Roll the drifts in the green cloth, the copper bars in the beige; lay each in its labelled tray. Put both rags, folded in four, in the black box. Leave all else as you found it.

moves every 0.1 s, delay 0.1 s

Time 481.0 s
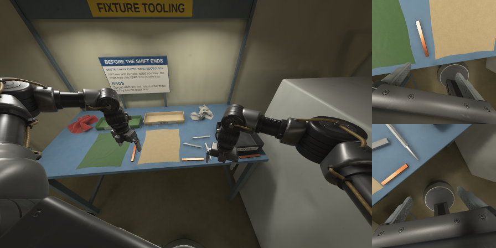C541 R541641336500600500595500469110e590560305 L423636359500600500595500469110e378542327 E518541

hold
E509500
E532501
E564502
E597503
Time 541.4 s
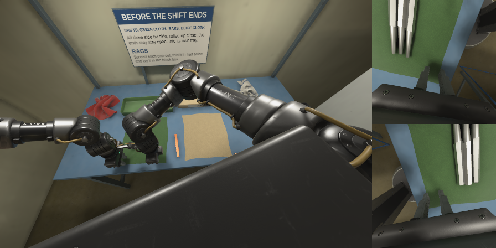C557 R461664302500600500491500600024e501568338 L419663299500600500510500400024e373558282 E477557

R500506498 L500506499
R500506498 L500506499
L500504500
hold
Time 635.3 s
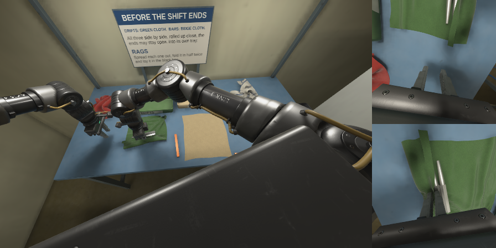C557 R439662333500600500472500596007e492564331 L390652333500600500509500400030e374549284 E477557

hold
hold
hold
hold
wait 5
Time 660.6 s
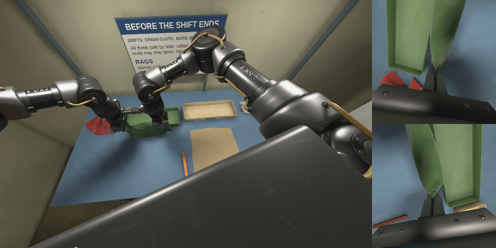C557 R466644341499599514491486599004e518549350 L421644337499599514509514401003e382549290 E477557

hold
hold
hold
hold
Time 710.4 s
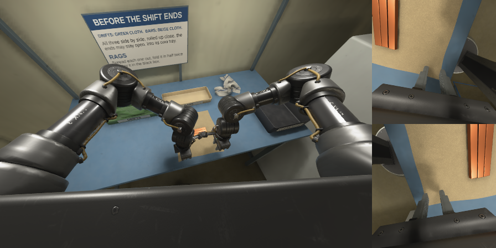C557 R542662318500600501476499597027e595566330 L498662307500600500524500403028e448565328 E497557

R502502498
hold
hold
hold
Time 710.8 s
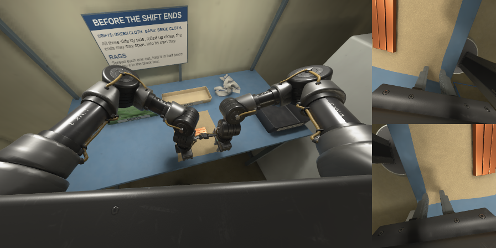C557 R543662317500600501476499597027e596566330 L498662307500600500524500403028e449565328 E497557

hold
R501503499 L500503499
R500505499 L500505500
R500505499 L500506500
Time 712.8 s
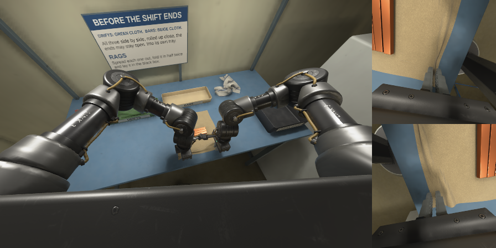C557 R542666318500600501476499597003e595568330 L498666308500600500524500403002e447569328 E497557

R499502503500500500495
R500502503 L500502502
R500502502 L499502503
hold
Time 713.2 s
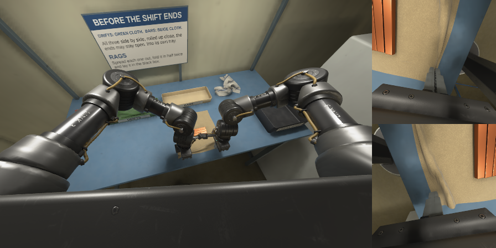C557 R542666319500600501476499597000e595568330 L497666309500600500524500403002e447568328 E497557

R500502501
hold
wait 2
R500498500
R500495500500500500510
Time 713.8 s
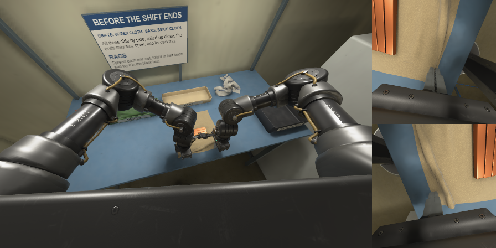C557 R542666319500600501476499597000e595568330 L497666309500600500524500403002e447568328 E497557

R500495502
R499497505500500500517 L500502500
R499498507
R498498506500500500509
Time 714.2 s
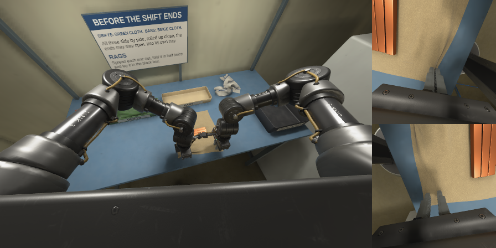C557 R542664320500600501476499597019e595566331 L497666309500600500524500403002e447568328 E497557

R498499506
R498500505
R499502503
R500504502499500499500
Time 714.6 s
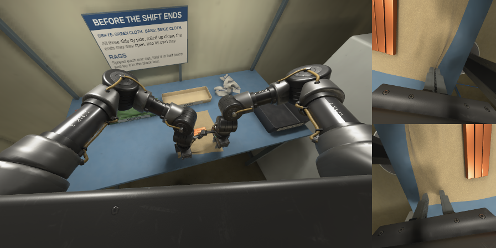C557 R541664322500600501476499597028e594566331 L497666309500600500524500403002e447568328 E497557

R500506501
R500506500499500500500
R500505500499500500500
R500505500
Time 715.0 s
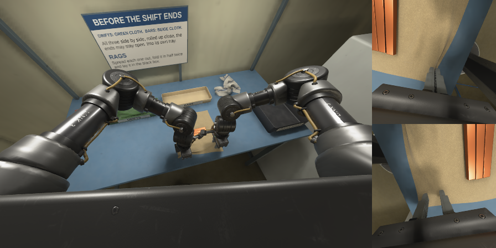C557 R541666323500600499476501597028e594567331 L497666309500600500524500403002e447568328 E497557

hold
R500503499499500500494
R500503500
hold
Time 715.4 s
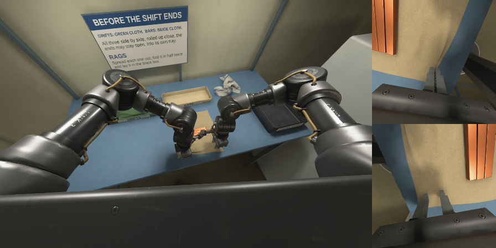C557 R541666323500600499476501597024e594568331 L497666310500600500524500403002e447568328 E497557

hold
R500503500500500500496
hold
hold
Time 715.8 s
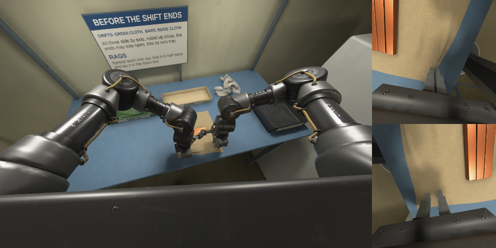C557 R541666323500600499476501597017e594568331 L497666309500600500524500403002e447568328 E497557

R500503500499500500495
hold
hold
R500503500500500500497
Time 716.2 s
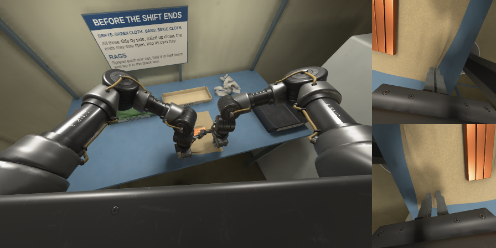C557 R541666323500600499476501597012e594568331 L497666309500600500524500403002e447568328 E497557

R500503500500500500497
R500503500
R500503500499500500497
hold
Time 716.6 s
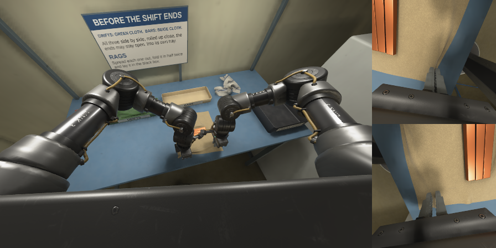C557 R541666324500600499476501597009e594568331 L497666310500600500524500403002e447568328 E497557

R500503501
hold
R501503500500500499495
R501503500
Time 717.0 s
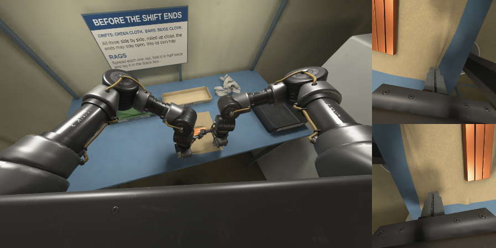C557 R541666324500600499476501597001e593567331 L497666310500600500524500403002e447568328 E497557

hold
R501503500
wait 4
R500493505501500500500 L499491505
R498483510502500501500 L497481511
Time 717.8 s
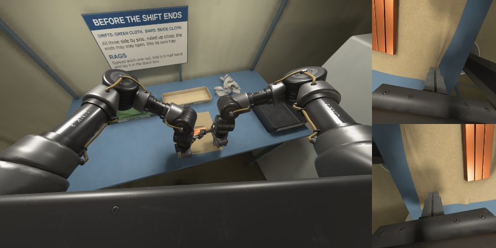C557 R541665324501600499476501597001e593567331 L497665310500600500524500403002e447567328 E497557

R497479513 L496476515
R496481513 L496478516
R496482514 L496479516
R496483514 L496480518e493478503
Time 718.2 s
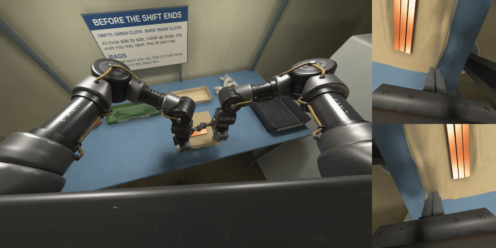C557 R539657330500600500476500597001e593560332 L496655317500600500524500403002e443559330 E497557

R496487517499500499500 L495485521499500500500
R495491520498500499500 L494488524498500500500
R495493522e490489504 L493491525498500500500
R495494522498500500500 L493493526498500499500
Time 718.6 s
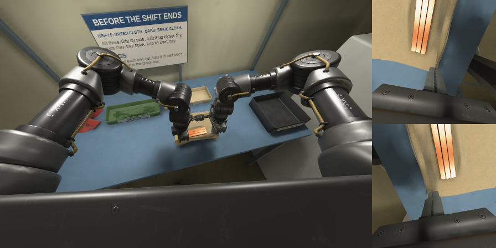C557 R537652338501600498476502597001e590555333 L493649326500600498524498403002e439553330 E497557

R494499521498500499500 L494499525498500499500
R495505521498500499500 L494506525498500500500
R495508521498500500500 L494510524498500500500
R495508520498500500500 L494510523498500499500
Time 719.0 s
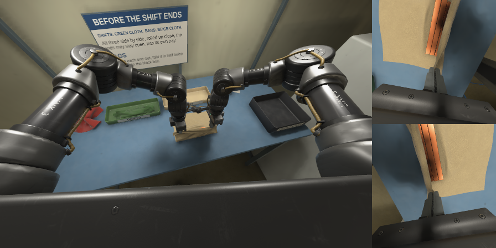C557 R535653347501600495476506597001e585555335 L491650337501600494524494403002e437553330 E497557

R496509516 L495511518498500499500
R497509510499500499500 L497511512
R498509507499500499500 L498511509499500500500
R499509507499500500500 L498511508499500500500
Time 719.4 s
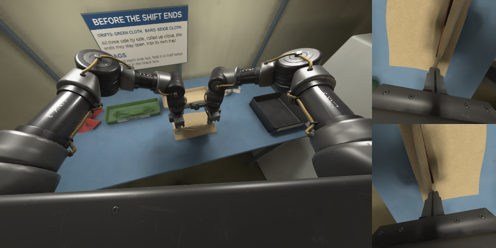C557 R534656352502600492476508597001e580557335 L489655343502600492524492403002e438556330 E497557

R499510508499500500500 L498512509499500500500
R499510508499500500500 L498512509499500500500
R498510507499500499500 L498512507
R498510505 L498512505
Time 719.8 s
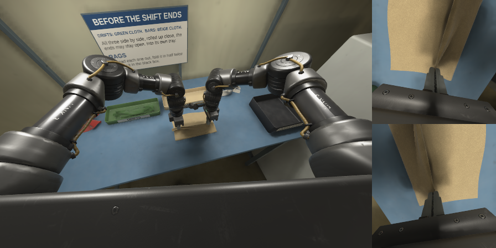C557 R533660356503600490476510597001e576560336 L488660347502599490524490403002e439560330 E497557

R499510504 L498512505
R499510504 L499512505
R500506503 L500507503
R500503501 L500503501
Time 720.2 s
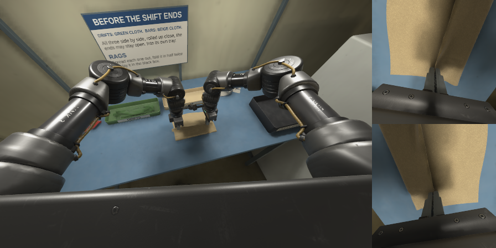C557 R533664357503599490476510597001e574563336 L488664349502599490524490403002e441563329 E497557

hold
hold
R500500502500500500510 L499500501499500500508
R499501504500500500518 L499501504499500500518
R499501505 L499501505
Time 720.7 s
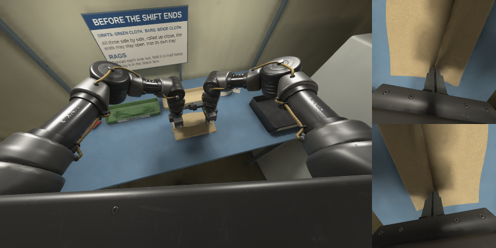C557 R533664358503600491476510597001e573563336 L487664349502599490524489403002e442563329 E497557

R499500505 L499500505e503497500
R498495507 L498495507501500500500e502492501
R497490509502500501500 L498490509502500500500
R498488509503500501500 L498488509503500500500
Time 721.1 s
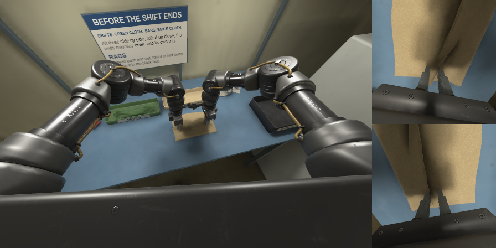C557 R532663361503600491476510597019e572562336 L487663352502599490524490403020e442561329 E497557

R498488509 L498488509
R499492506501500500500 L499493506501500500500
R499498502
hold
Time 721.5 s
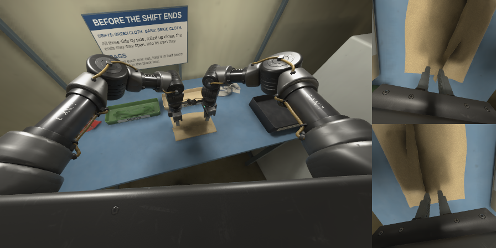C557 R531659364502600493476507597019e572560336 L486659355502600493524492403020e441559330 E497557

hold
R498500510502500501505 L497500508502500501505
R495500520504500501510 L495500517504500501510
R494500525505500501500 L495500522505500501500
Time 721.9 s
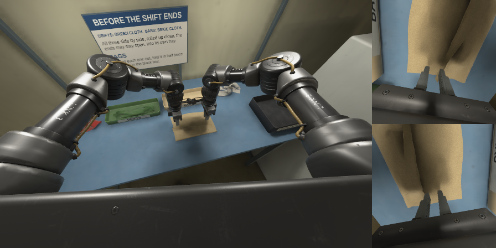C557 R530659368501600496476504597019e570560337 L485659359501600496524495403030e442559330 E497557

R494501523505500501500 L495501521505500501500
R495504517 L496504517
R497507511 L497507512
R498508508 L498508509
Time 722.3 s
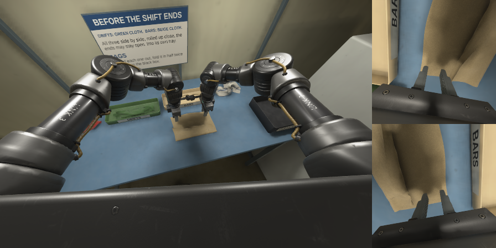C557 R528661375500600500476500597029e565562336 L483661366500600500524500403030e445560329 E497557

R498507508 L498508508
R498505505
L499502502
hold
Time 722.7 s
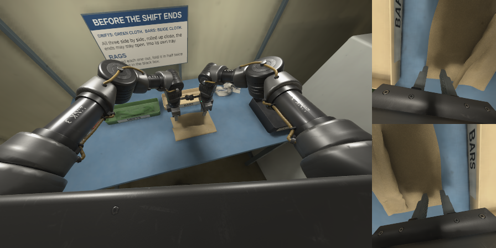C557 R528663377500600500476500597029e562563336 L483663368500600500524500403030e447562329 E497557

hold
R500503500 L500503500
R500506501 L500506501
R500508501 L500507501501500500500
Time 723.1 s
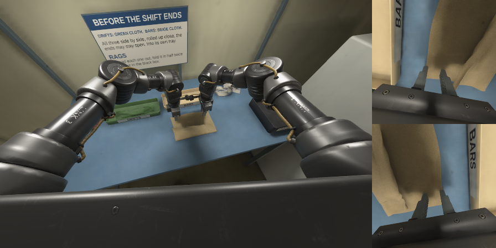C557 R528664378500600500476500597029e562564336 L483664368500600500524500403030e447563329 E497557

R500507501501500500500 L500507500
R499507501 L500507500
R499506501 L500507500
R499504500
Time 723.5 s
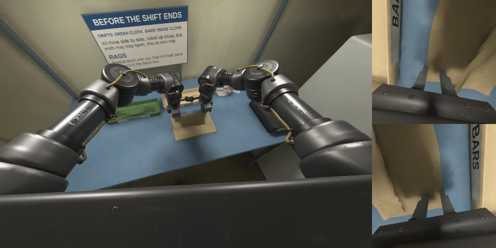C557 R528666378500600501476499597030e560566336 L483666369500600501524501403030e448565328 E497557

R500502500500500500495 L499503500500500501493
hold
R501502499500500500490 L499503499500500500490
L500503499
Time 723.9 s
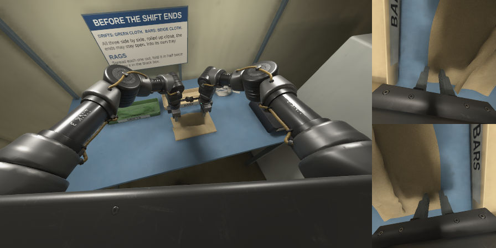C557 R528667378500600501476499597017e560567336 L483666369500600501524501403020e448565328 E497557

R500502499500500500497 L500503499500500500493
R500502499
R501502499500500500495 L499503499500500500496
R501502499 L499503498
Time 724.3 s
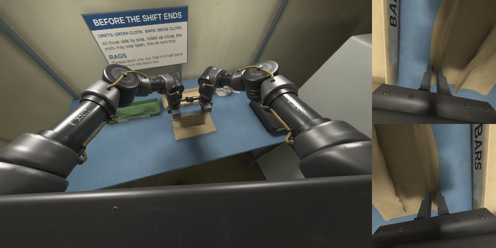C557 R528666378500600501476499597009e561566336 L483666368500600501524501403009e448565328 E497557

R500502499500500500497 L500503498500500501497
R500502499
R501503499 L500503499500500500500
R501502499500500500495 L500503498
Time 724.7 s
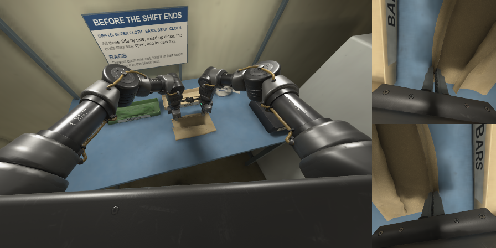C557 R528666377500600501476499597002e562566336 L483666368500600501524501403006e448565328 E497557

R501502499
R501502499
hold
hold
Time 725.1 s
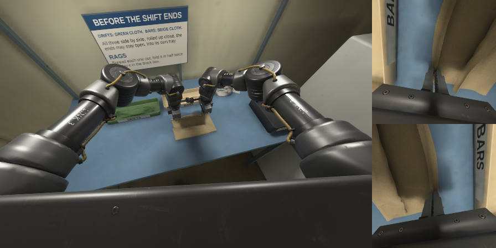C557 R528666377500600502476498597002e563566336 L483666367500600501524501403006e447565329 E497557

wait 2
R502491496 L501491495
R503481491499500500500e513481504 L503480490499500500500
R504476486e519478503 L504475486
R505477482 L504476481
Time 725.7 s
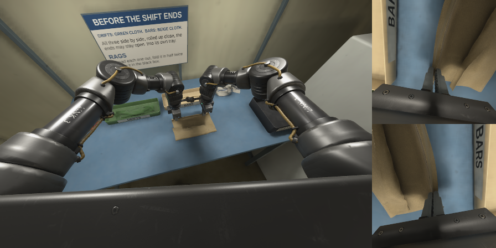C557 R528661374500600501476499597002e568560336 L484661364500600500524500403006e443559329 E497557

R505478481 L504478480e489480503
R504480482 L504479481
R505486481 L505484480
R505491481 L505490480
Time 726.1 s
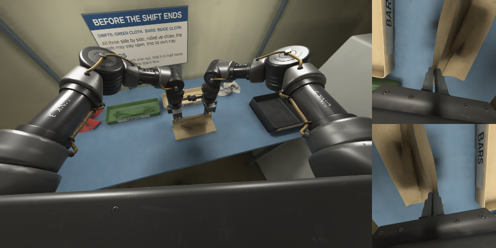C557 R530652366500600501476499597002e577554336 L486652356500600501524501403006e439552330 E497557

R505493481 L505493480
R504493481 L505493480
R504493481 L505493479
R505495481 L504494479
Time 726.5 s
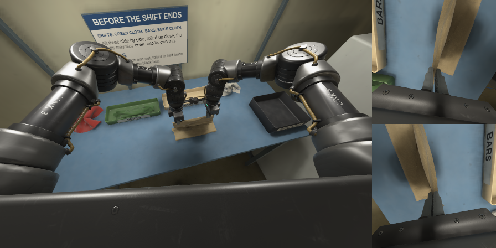C557 R532649358500600501476499597002e583552335 L488648348500600501524501403006e437550331 E497557

R506500479 L505500477
R506506475 L506506474
R506510474 L507510472e506507500
R506510475e508505498 L507510473e507506499
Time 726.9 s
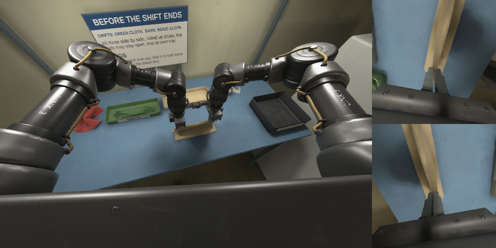C557 R535649349500600501476499597002e588554334 L491648338500600500524500403006e438552330 E497557

R505511480 L505511479
R504512486 L503512485
R503513489 L503514488499500500500
R502512490 L503514489
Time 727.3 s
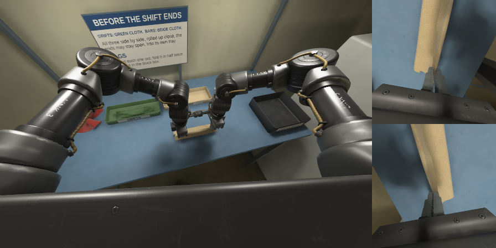C557 R537654341500600501476499597002e590557333 L493653329500600500524500403006e440556330 E497557

R502512489 L503513489
R503512490 L503512489
R503513490 L502513490
R502514491 L501514490
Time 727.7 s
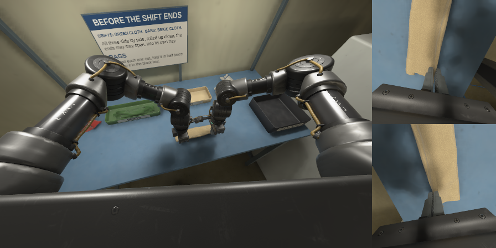C557 R538659337500600501476499597002e591561332 L494659325500600500524500403006e441561330 E497557

R502514492 L501515492
R502513493 L502514493
R501508496 L501509495
hold
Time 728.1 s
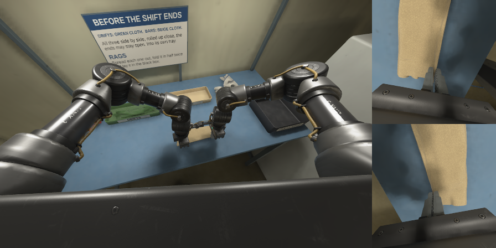C557 R539665333500600501476499597002e591565332 L495665321500600500524500403006e443565329 E497557

hold
hold
hold
R501502499 L500502499
R501504498500500500510 L501504498500500500503
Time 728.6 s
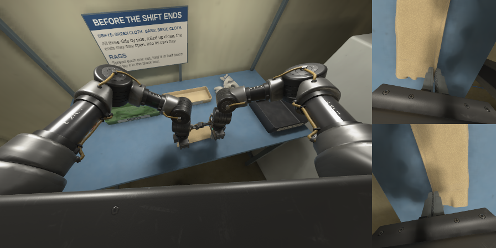C557 R539665334500600501476499597002e591565332 L495665321500600500524500403006e443565329 E497557

R501503496500500500507 L501504496
R501501496500500500514 L501502496500500500512
R501501496 L501500496
R501501495 L501500496
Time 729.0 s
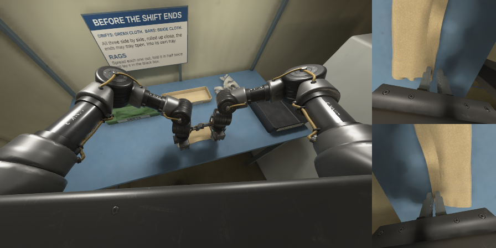C557 R539666332500600501476499597015e592566331 L495666320500600500524500403018e443566328 E497557

R502500493 L501500494
R502500490 L502501491
R503501488 L503501488
R503501488 L503500488
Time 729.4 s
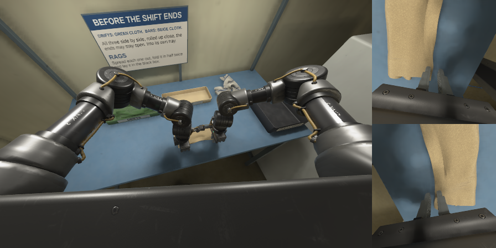C557 R540666329500600501476499597016e593567331 L496666317500600500524500403018e444567328 E497557

R503501488 L503500489e505498500
R502500489 L503500489
R501494495e499492502 L501494495
R500487502e499486503 L498487502
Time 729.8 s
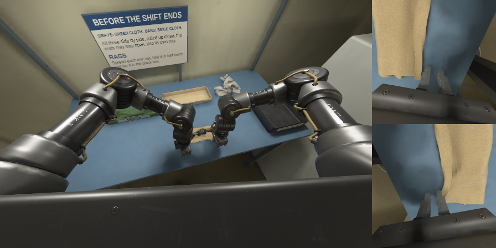C557 R541666324500600501476499597016e594566331 L497665312500600500524500403018e446566328 E497557

R499483506 L497483506
R499484506 L498484505
R500490504 L499490503
hold
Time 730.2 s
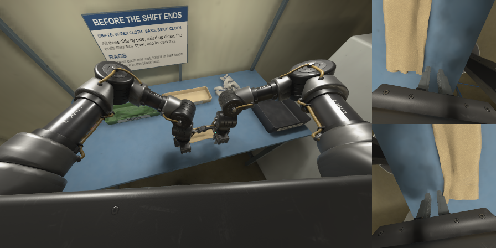C557 R541659326500600501476499597016e594561331 L496659314500600500524500403018e445562329 E497557

hold
R500500500
hold
hold
hold
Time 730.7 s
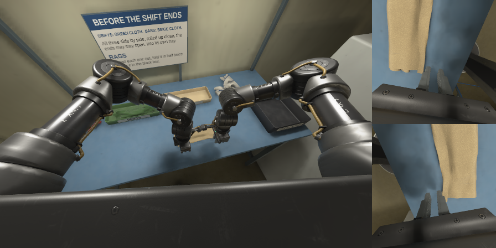C557 R541659326500600501476499597016e594561331 L496659314500600500524500403018e445562329 E497557

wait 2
R498500510500500500512 L496500510500500500511
R496500520500500500524 L493500521500500500523
R494499525 L492500527
R494499526500500500524 L492500527500500500517
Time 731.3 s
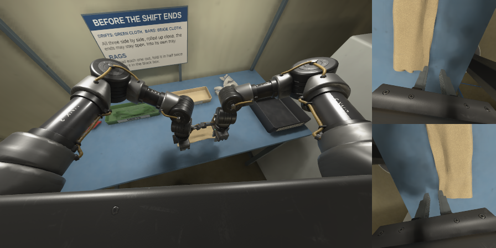C557 R540659332500600501476499597035e593560332 L494659320500600500524500403041e441561330 E497557

R494499525 L492499526
R495499524500500500512 L492499525500500500512
R495499524 L493499525
R495499523 L493500523
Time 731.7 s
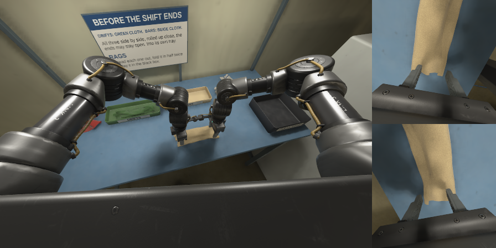C557 R538658342500600500476500597064e589559333 L491658331500600499524499403064e438559330 E497557

R497500514 L495500515e499494501
Re496497501 Le500496501
R500500500 L501500500501500500500
L501500499
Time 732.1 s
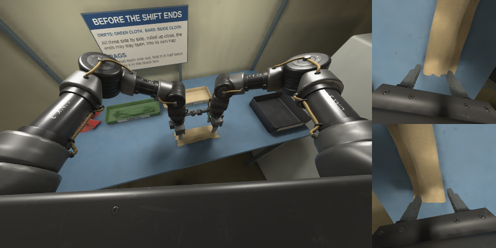C557 R537658347500600500476500597064e588558333 L489658336500600499524500403064e438558330 E497557

hold
R500502500 L500501500
R500506500 L500506500
R500511500499500499500 L500511500499500500500
